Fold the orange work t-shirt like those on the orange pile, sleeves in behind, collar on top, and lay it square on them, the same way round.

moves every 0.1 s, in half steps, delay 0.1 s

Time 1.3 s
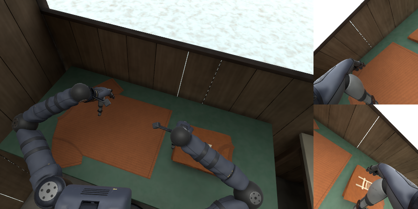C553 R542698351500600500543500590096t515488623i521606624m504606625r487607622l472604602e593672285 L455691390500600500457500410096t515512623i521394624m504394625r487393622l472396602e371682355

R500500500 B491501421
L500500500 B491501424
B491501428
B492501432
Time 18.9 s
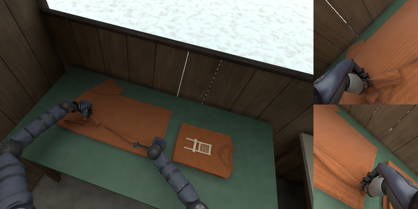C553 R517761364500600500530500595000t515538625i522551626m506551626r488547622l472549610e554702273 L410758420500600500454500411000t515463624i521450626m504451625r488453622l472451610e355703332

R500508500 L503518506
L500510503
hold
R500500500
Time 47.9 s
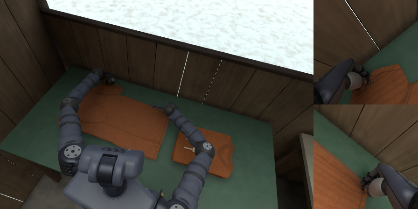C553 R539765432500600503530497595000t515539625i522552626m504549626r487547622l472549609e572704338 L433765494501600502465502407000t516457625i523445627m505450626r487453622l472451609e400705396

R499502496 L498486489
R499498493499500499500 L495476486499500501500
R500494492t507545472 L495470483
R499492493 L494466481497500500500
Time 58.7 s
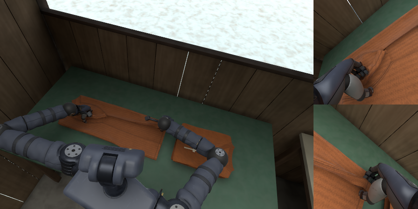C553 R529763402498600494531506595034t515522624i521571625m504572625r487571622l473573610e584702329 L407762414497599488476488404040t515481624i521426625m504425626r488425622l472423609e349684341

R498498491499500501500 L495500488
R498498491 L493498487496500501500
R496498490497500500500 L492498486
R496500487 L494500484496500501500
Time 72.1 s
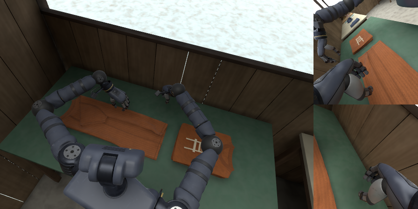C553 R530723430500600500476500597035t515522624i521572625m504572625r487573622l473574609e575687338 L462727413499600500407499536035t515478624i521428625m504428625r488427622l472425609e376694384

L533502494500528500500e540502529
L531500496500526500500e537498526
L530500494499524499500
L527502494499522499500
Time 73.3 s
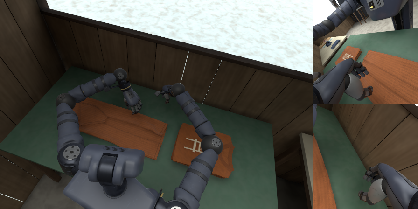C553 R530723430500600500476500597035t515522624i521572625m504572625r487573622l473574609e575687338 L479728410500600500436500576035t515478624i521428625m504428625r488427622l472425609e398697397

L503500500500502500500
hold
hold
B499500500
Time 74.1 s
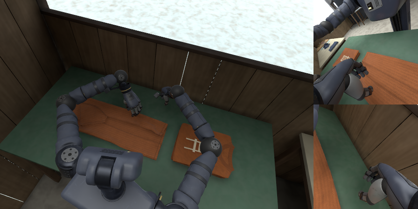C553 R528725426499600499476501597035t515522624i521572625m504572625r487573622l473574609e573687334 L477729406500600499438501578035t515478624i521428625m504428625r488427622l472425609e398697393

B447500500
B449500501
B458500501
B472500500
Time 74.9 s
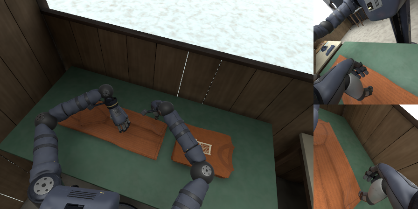C553 R513723401500600500475500597035t515522624i521572625m504572625r487573622l473574609e559687308 L463728381500600500437500577035t515478624i521428625m504428625r488427622l472425609e383697367

R493498498 L493498498 B500500543
B499500553
R496498498 B499500562
R499500501 B500500568
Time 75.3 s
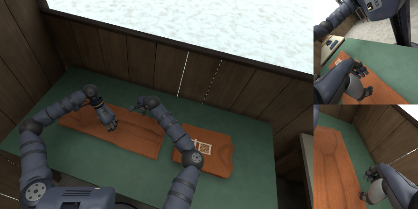C553 R491723408500600500462500592035t515522624i521572625m504572625r487573622l473574609e551687321 L444728380500600500426500568035t515478624i521428625m504428625r488427622l472425609e370697357

L499500499 B500500573
B500500575
B500500576
R499498499 B500500575
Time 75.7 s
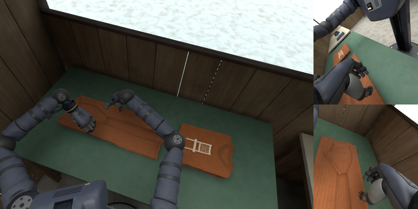C553 R455724412500600500442500582035t515522624i521572625m504572625r487573622l473574609e533687339 L415728374500600500413500550035t515478624i521428625m504428625r488427622l472425609e348697336

B500500572
B500500565
B500500557
B500500548
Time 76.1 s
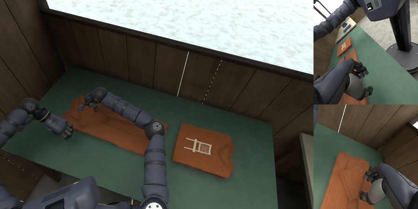C553 R421723408500600500427500568035t515522624i521572625m504572625r487573622l473574609e512687354 L390728363500600500405501531035t515478624i521428625m504428625r488427622l472425609e332697311

R504500499 B500500538
L503500503 B500500525
R504500502 B500500512
R506500503 L504500502500500500500 B504500503
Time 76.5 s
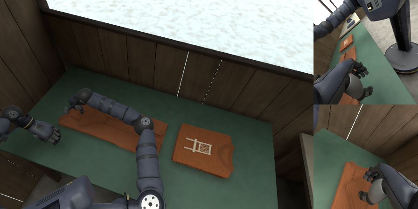C553 R405723403500600500420500560035t515522624i521572625m504572625r487573622l473574609e499687360 L379728356501600500402501521035t515478624i521428625m504428625r488427622l472425609e326697295

B515500500
B529500500
B542500500
B551500500
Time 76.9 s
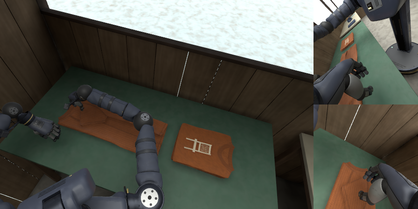C553 R403723411500600501420499560035t515522624i521572625m504572625r487573622l473574609e497687367 L377728363500600500402500521035t515478624i521428625m504428625r488427622l472425609e324697301

L500502506 B557500500
B559500500
B558500500
B552500500
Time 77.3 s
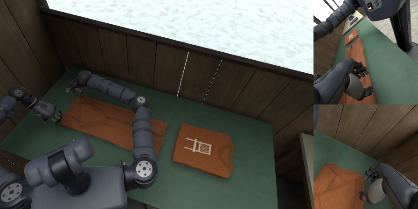C553 R398723436500600500420500560035t515522624i521572625m504572625r487573622l473574609e492688390 L372728389501600500402501520035t515478624i521428625m504428625r488427622l472425609e319697324

B542500501
B530500501
B517500500
hold
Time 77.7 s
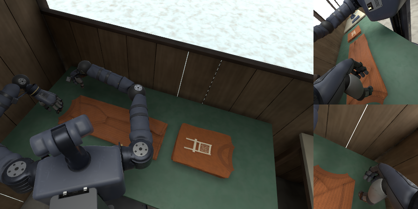C553 R394724453500600500420500560035t515522624i521572625m504572625r487573622l473574609e488688408 L368729405501600499402501520035t515478624i521428625m504428625r488427622l472425609e315697343

hold
hold
hold
hold
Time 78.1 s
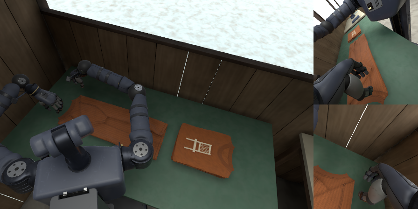C553 R394723452500600500420500560035t515522624i521572625m504572625r487573622l473574609e488687410 L368728405501600500402500520035t515478624i521428625m504428625r488427622l472425609e315697344

hold
hold
hold
R499508501 L500506500
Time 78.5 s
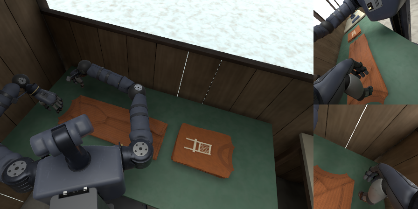C553 R394723453500600500420500560035t515522624i521572625m504572625r487573622l473574609e488687410 L368728405501600500402501520035t515478624i521428625m504428625r488427622l472425609e315697344

R496518504 L500516503500502500500
R493526504 L500522503
R491530502499500499500 L499526501500502497500
R490536504 L499530501500504497500
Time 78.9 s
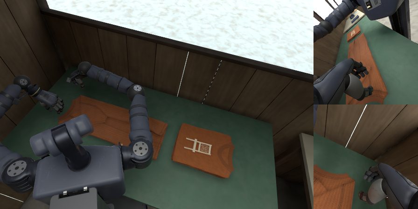C553 R393728454500600500420500560035t515522624i521572625m504572625r487573622l473574609e487689410 L368732406501600500402501521035t515478624i521428625m504428625r488427622l472425609e315698344

R488538505 L499534501499504499500
R490544507499498499500 L500538503499504499500
R488548508 L500540503500504497500
R487548507 L500542503500504497500
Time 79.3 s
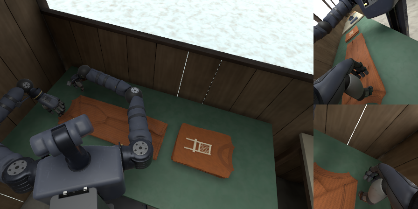C553 R391737455501600499419502559035t515522624i521572625m504572625r487573622l473574609e484694409 L368740406503600499403503524035t515478624i521428625m504428625r488427622l472425609e315702344

R487548507 L500542503500504497500
R487548507499500499500 L500542503500504497500
R488548508 L498540504499504499500
R488544508e478514493 L498538504499504499500e504508504
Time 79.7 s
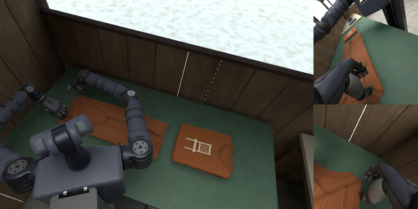C553 R388747456502600498419503559035t515522624i521572625m504572625r487573622l473574609e479699408 L368749407505600499404505527035t515478624i521428625m504428625r488427622l472425609e316706344

R490542507501500499500 L500536503500504497500
R491536505 L500530503
R491532502499500499500 L499528501500502500500
R493526504 L500522500500502500500
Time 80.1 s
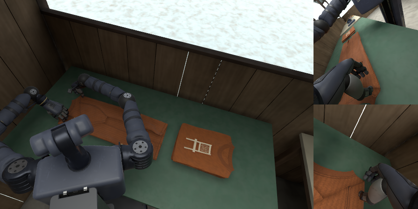C553 R386756458503600498419504559035t515522624i521572625m504572625r487573622l473574609e474703406 L368756407506600498405506529035t515478624i521428625m504428625r488427622l472425609e317708345

R494518503 L500516500499502499500
R499510501 L500508500
hold
L500500500
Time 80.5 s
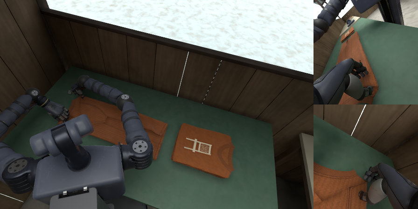C553 R385760458503600497419504559035t515522624i521572625m504572625r487573622l473574609e472705405 L368760408507600497405507531035t515478624i521428625m504428625r488427622l472425609e318710346

L500500500
hold
R500502500 L500502500
R501506501500498500500 L500506500
R501510501 L500510500
R500510500 L499512501
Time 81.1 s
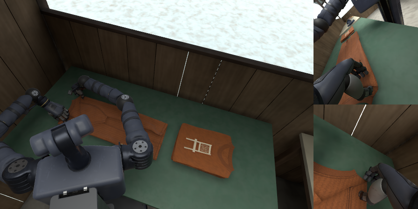C553 R385760458504600497419504559035t515522624i521572625m504572625r487573622l473574609e471705405 L368760408507600498405507530035t515478624i521428625m504428625r488427622l472425609e318710346

R500512500 L499512501503502500500
R503512500 L499512501
R503510500 L499510501
R501508501 L500508500
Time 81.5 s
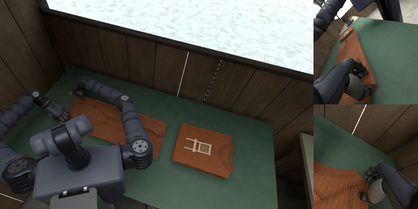C553 R385763458503600497419504558035t515522624i521572625m504572625r487573622l473574609e471707404 L367763408507600499405507531035t515478624i521428625m504428625r488427622l472425609e319711346

hold
hold
L500500500
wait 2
R501502499 L500502500
R501504499
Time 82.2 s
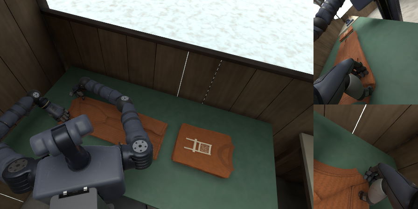C553 R385764459503600497419504558035t515522624i521572625m504572625r487573622l473574609e471707404 L367764408507600499405507531035t515478624i521428625m504428625r488427622l472425609e319712346

L500502500
R500502500 L500502500
R500502500 L501504499
R500504500
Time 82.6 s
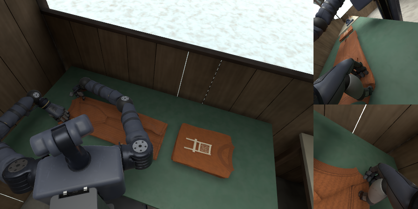C553 R385765458504600497419504558035t515522624i521572625m504572625r487573622l473574609e471708404 L367765408507600499405507531035t515478624i521428625m504428625r488427622l472425609e319712346

R500504500 L500502500
Rm500500501
R500504500 L500504500i500500501
R500506500 Lt500501501
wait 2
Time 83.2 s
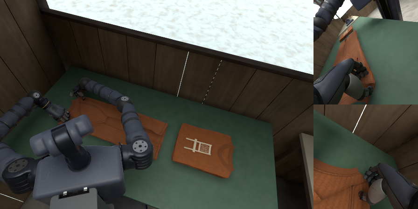C553 R385765458503600498419504558035t515522624i521572625m504571625r487573622l473574609e471708404 L367765408507600499405507531035t515478624i521428626m504428625r488427622l472425609e319712346

Rm500501501
Rt501500501
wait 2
Rt501505500i500497500m500496501r500495500l500497500 L500506500t500495500i500506500m500504500r500505500l501505500
R504506499t500507499i500496500m500495500r500494500l500496500 L503506500t500494500i500507500m500505500l501506500
R506506497i500496500m500495500r500494500l500496500 L504504499i500507499m500505500r500506500l500506500
R506506497t500506500i500496501m500494500r500494500l500495500 L504504499t500494499i500508499m500505500r500506500l500505500
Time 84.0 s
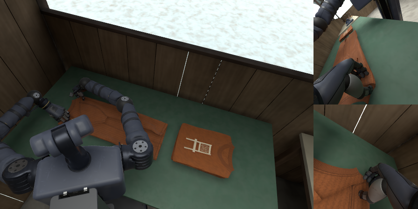C553 R385765458503600498419504558030t515524625i521569625m504569626r487569622l473572609e471708404 L367765408507600499405507531029t515475625i521431626m504431625r488431622l473429609e319712346

R506506497i500496500m500495500r500494500l500495500 L504504499t500494499i500507499m500505500r500506500l500505500
R507506496t500504500i500495500m500495500r500494500l500495500 L506504497t500495500m500505500r500506500l500505500
R507508496t500506500i500493500m500495500r500494500l500494500 L507504499i500506500m500505500r500506500l500505500
R506508497t500506500m500495500r500494500l500494500 L504504499t500496500m500505500r500506500l500505500
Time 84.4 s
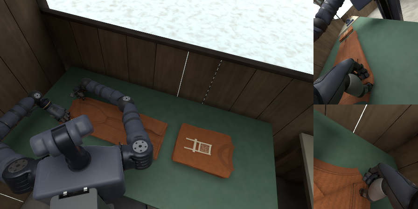C553 R387765457503600498419504558019t515529625i521565626m504563625r487562622l472566610e473708405 L369765407507600499405507531017t515469624i521438625m504437625r488438622l472435609e319713346

R506506497t500505500i500494500m500495500r500494500l500494500 L504504499t500494500i500505500m500505500r500506500l500505500
R507508496t500507500i500493500m500494500r500494500l500494500 L504506499i500506500m500505500r500506500l500505500
R507508496t501507499i500493499m500494499r500494500l500494500 L507506499t500494500i500506500m500505500r500506500l500505500
R509508498t501507499i500492499m500494499r500494499l500494500 L506504497t500493499i500507499m500506499r500506499l500505500
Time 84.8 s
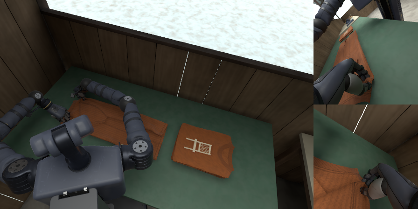C553 R388765457503600498419504558009t514534625i521559626m504558626r487554622l472558610e475708405 L370765407507600499405507531009t515466625i521443626m504442626r488445622l472441609e319713346

R507508499t501508499i500491498m500494499r500494499l500494500 L504506499t500497499i500507499m500506500r500506499l500505500
Rt501502500m500494500l500494500 L503506500i500507499m500506500l500505500
Rt501502499m500494499 Lm500506499l500505500
R503510500t501513496i499493498m501496498 L500504500t501494499i500503499m500503499
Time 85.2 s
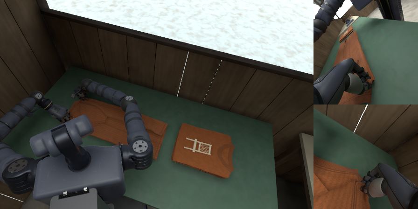C553 R388765456503600498419504558001t514537626i521553626m504554626r487547621l472551610e477708406 L371764407507600499405507531005t514467626i521449626m504447626r488452622l472448609e319713346

Rt504531487i498486494m501493495 Lt503477493i499510496m500505497
Rt506545476i498478489m501489493 L499506501t505461482i498519491m501509494
Rt508547472i498475486m501487493 L499506501t507451472i496526486m501513492
Rt508545472i499474486
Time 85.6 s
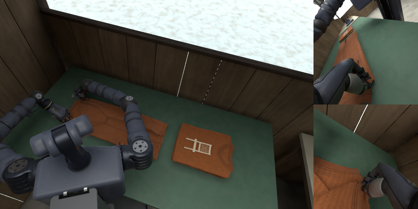C553 R389765456503600498419504558000t514540625i519552626m504551625r487547621l472549610e477708406 L371764407507600499405507531002t514465625i522449626m504448626r488452622l472451609e319713346

hold
Ri497473486 Lt507454473
Rt507543473
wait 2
R506500500 L504500499499500501500
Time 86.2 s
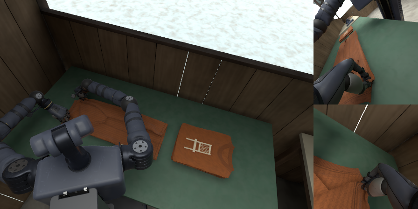C553 R389765456503600498419504558000t514542624i521552626m502551625r487547621l472549610e477708406 L371764407507600499405507531000t515464625i522449626m509448625r488453621l472451609e319713346

R511492498501498501500 L510492496500500503500
R516486496 L516486494500500503500
R517478495501500501500 L517480492500500506500
R517472492503500503500 L520476492500500506500
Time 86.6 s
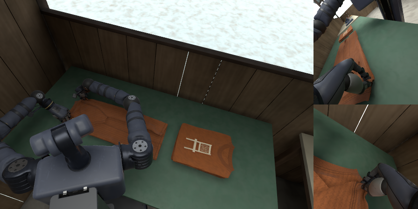C553 R391763455503600498418503558000t514543624i522552626m502551625r487547621l472549610e480708407 L373762406505600499405505531000t516464625i522449626m509448625r488453621l472451609e319712346

R519472494503498503500 L523472492501498504500
R521470494 L526470493501498504500
R524466491501498501500 L526468490501500504500
R529464490501496501500 L527466488
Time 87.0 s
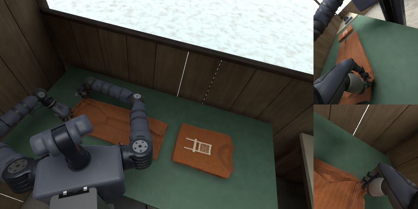C553 R395756454501600500418501557000t514543624i522552626m502551625r487547621l472549610e487706408 L378756404501600499405501531000t516463625i522449626m509448625r488453621l472451609e319710347

R530464488 L530464488
R532464490500496500500 L534464487
R533462489 L534462487
R534460487499496501500e541474503 L536460489
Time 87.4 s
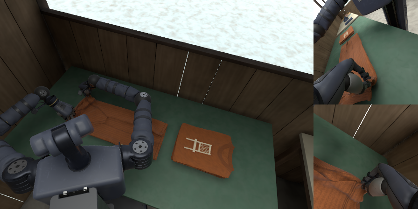C553 R402748452500600501416500555000t514543624i522552626m502551625r487547621l472549610e496703409 L385749401500600500405500531000t516463625i522449626m509448625r488453621l472451609e319708348

R537460487497496500500e540476502 L537460487e506480516
R540458487499496499500 L539458486
R539458486500496500500 L539458486
R540460485500496500500 L540460485
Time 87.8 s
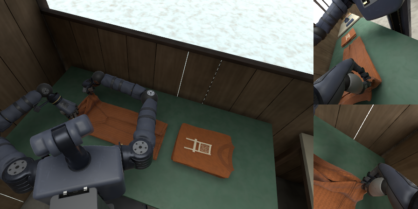C553 R410739449500600500415500552000t514543624i522552626m502551625r487547621l472549610e505698409 L393739399500600500405500531000t516463625i522449626m509448625r488453621l472451609e320704351

R542462486500496500500 L540460485
R542462486500494500500 L542460486500502500500
R540464485 L542462486
R539464486499496499500 L539464486
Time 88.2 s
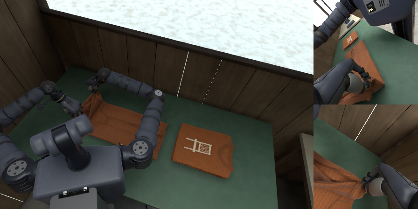C553 R419731445500600501413500549000t514543624i522552626m502551625r487547621l472549610e514695408 L402731396500600500405500532000t516463625i522449626m509448625r488453621l472451609e323701355

R537466487499496499500 L537466485
R537468487500496500500 L539468486
R536470486500496500500 L537470487
R534472487500496500500 L534472487e518478519
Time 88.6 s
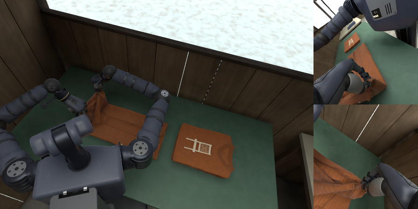C553 R427724442500600501412500547000t514543624i522552626m502551625r487547621l472549610e522692406 L410724393500600500405500532000t516463625i522449626m509448625r488453621l472451609e326698360

R532474490500496500500 L533472489
R529476490 L530476488
R529478490499498499500t508543473 L526478490
R524480491499496499500 L524480491
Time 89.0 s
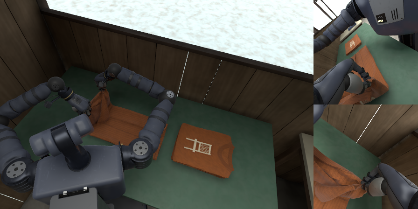C553 R434718440500600501411500545000t514543624i522552626m502551625r487547621l472549610e528690404 L417718390500600500405500532000t516463625i522449626m509448625r488453621l472451609e330694364

R521484494m503487493 L521484494
R517486492499498501500 L519486494
R516488494 L514488495
L507494496
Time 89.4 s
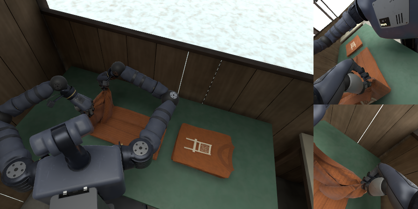C553 R438715438500600500410500543000t514543624i522552626m502551625r487547621l472549610e532689402 L422714389500600500405500532000t516463625i522449626m509448625r488453621l472451609e333692367

R501498499 L503498497
L500500500
hold
hold
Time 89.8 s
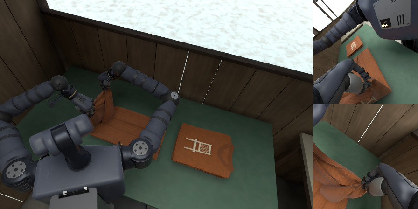C553 R439714438500600500410500543000t514543624i522552626m502551625r487547621l472549610e533689402 L422714388500600500405500532000t516463625i522449626m509448625r488453621l472451609e334691367

hold
hold
hold
hold
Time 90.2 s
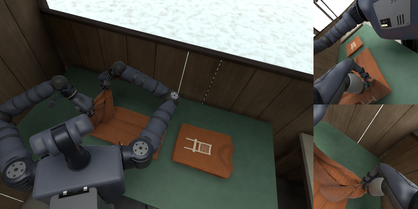C553 R439714438500600500410500543000t514543624i522552626m502551625r487547621l472549610e533689402 L422714388500600500405500532000t516463625i522449626m509448625r488453621l472451609e334691367

hold
hold
hold
hold
hold
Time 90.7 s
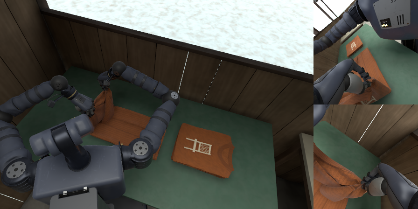C553 R439714438500600500410500543000t514543624i522552626m502551625r487547621l472549610e533689402 L422714388500600500405500532000t516463625i522449626m509448625r488453621l472451609e334692367

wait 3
R506494497500498500500 L506496497
R513490496 L513492493
R519488494501498499500 L519488494
R520486492501496499500 L520486492
R520486492500496500500 L520486492500502500500
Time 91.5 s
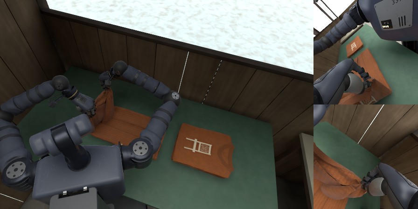C553 R441713437501600500409500542000t514543624i522552626m502551625r487547621l472549610e534688401 L425713387500600500405500532000t516463625i522449626m509448625r488453621l472451609e335691368

R522486491499496501500 L523488492
R526486493500496500500e525490485 L527488491
R529488490500496500500 L529488490e515482511
R530490488500496500500 L530488488
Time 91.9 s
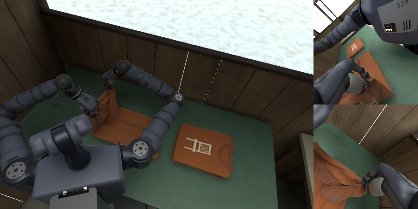C553 R446710436500600500408500539000t514543624i522552626m502551625r487547621l472549610e538687399 L430710386500600500405500533000t516463625i522449626m509448625r488453621l472451609e339689371

R530490488500496500500 L532490487
R534494487500496500500 L534496487
R537498487500494500500 L537498487
R539502486 L539502486
